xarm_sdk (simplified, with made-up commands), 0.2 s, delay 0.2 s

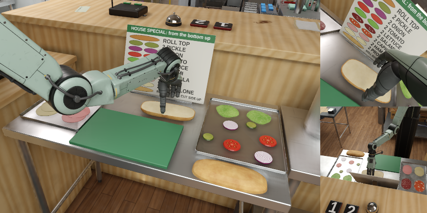R 746 -109 61, 1 0 -100, 96 28 1, 103, tips 19 -5 149, 27 117 150, 5 117 150, -16 118 145. Base. Camera -44 -516 609, 73 40 -54, 50 -86 4
arm.set_servo_cartesian([746.2, -108.7, 61.0, 179.4, -0.1, 106.4])
arm.set_gripper_position(763)
arm.move_thumb(19.1, -5.3, 148.8)
arm.move_index(26.9, 117.2, 149.8)
arm.move_middle(5.1, 117.2, 149.9)
arm.move_ring(-16.4, 118.1, 145.1)
base.move(0.0, 0.0, 0.0)

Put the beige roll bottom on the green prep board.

arm.set_servo_cartesian([749.4, -111.3, 50.8, 179.1, 0.1, 104.6])
arm.set_gripper_position(765)
arm.move_thumb(19.2, -5.3, 148.8)
arm.move_index(26.9, 117.6, 149.7)
arm.move_middle(5.2, 117.6, 149.9)
arm.move_ring(-16.3, 118.4, 145.0)
